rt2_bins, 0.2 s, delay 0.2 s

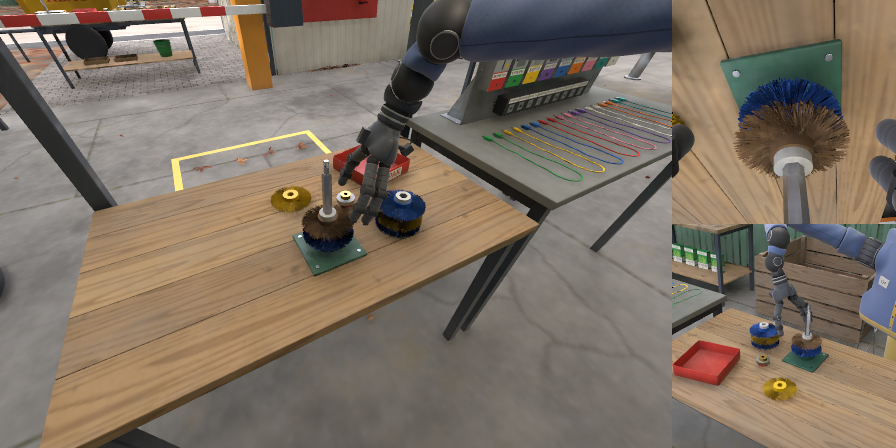R 655 -64 148, -13 41 -90, -98 -20 5, 134, tips 0 -79 177, 15 77 179, -15 78 179. Camera 138 -8 535, 73 -2 -68, -4 -100 0

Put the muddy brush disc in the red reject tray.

0 124 137 116 129 127 128 27 128 128 128 128 128 128 128 128 128
